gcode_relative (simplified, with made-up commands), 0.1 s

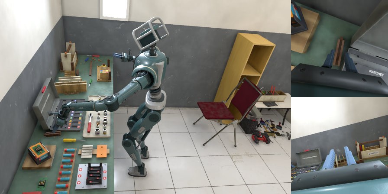R 397 -327 287, 94 29 20, 29 -96 0, 31. L 601 533 56, 46 18 -87, 36 -93 0, 32. Base. Camera -45 1578 1143, 4 -83 -56, -99 -12 11

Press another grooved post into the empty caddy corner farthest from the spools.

G4 P0
